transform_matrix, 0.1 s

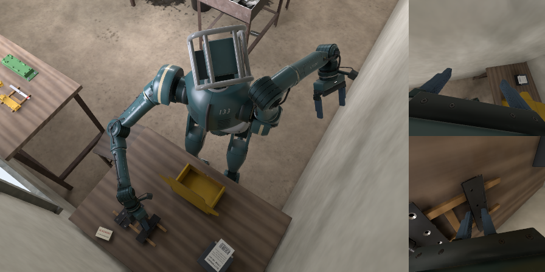R 593 -160 828, 41 43 -80, 21 81 54, 21. L 4 437 1291, 48 43 -76, 78 -60 16, 110. Base. Camera 678 202 2227, -40 -17 -90, -34 94 -2
right matrix: -0.888 0.210 0.409 0.593 0.391 0.812 0.434 -0.160 -0.241 0.545 -0.803 0.828; gripper: 0.021
left matrix: 0.394 0.782 0.484 0.004 0.673 -0.604 0.428 0.437 0.626 0.157 -0.764 1.291; gripper: 0.110
base: 0.000 0.000 0.000

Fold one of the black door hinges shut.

right matrix: -0.891 0.214 0.401 0.592 0.386 0.821 0.420 -0.162 -0.240 0.529 -0.814 0.822; gripper: 0.019
left matrix: 0.394 0.782 0.483 0.005 0.672 -0.604 0.428 0.437 0.626 0.156 -0.764 1.291
